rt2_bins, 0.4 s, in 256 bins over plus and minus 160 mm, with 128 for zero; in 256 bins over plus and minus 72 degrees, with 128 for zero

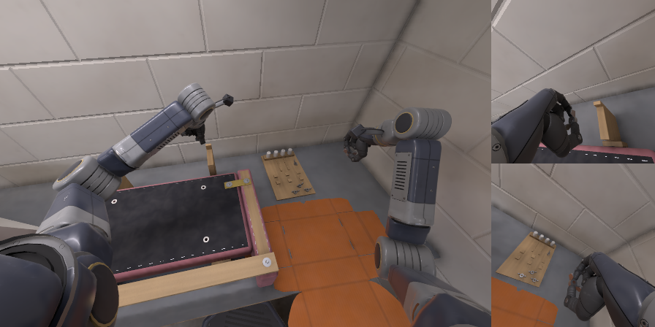R 585 -258 303, 0 0 -100, 98 18 0, 4, tips 18 33 106, 18 59 108, 7 45 63, -10 42 56, -22 41 51. L 582 258 302, 0 0 -100, -72 -69 0, 5, tips 18 -32 107, 18 -59 108, 7 -45 63, -11 -43 56, -22 -42 51. Base. Camera 113 12 738, 66 10 -75, 16 -99 0

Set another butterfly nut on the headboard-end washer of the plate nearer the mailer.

0 129 125 127 128 128 128 255 128 128 128 128 128 128 128 128 128 128 128 128 128 128 128 129 125 128 128 128 128 254 128 128 128 128 128 128 128 128 128 128 128 128 128 128 128 119 146 132
